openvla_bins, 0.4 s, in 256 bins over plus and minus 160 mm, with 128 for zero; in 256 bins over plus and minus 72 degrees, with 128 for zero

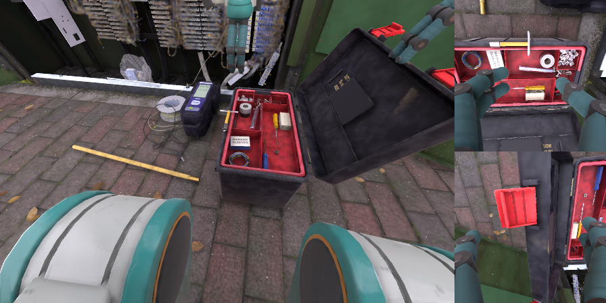R 365 -157 257, 0 64 77, -99 -13 11, 126, tips 0 -75 146, 12 74 147, -12 74 147. L 31 -241 422, 2 60 80, 19 -79 58, 61, tips 0 42 146, 12 -36 147, -12 -36 147. Camera 542, 0 -64 -77

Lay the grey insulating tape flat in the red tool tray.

128 128 128 128 128 128 255 128 128 128 128 128 128 128 128 128 148 132 182 129 96 81 82 128 124 127 128 130 127 128 130 127
